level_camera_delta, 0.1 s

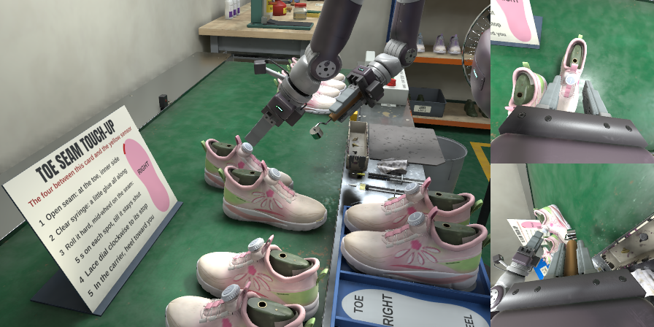R 234 384 1020, -72 59 -36, 53 81 25, 22. L 25 382 882, -56 80 22, 36 0 93, 43. Base. Camera 512, 0 46 89, 100 0 0

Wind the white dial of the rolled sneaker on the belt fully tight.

R500501503500499500491 L500500499500500502492 B500500500
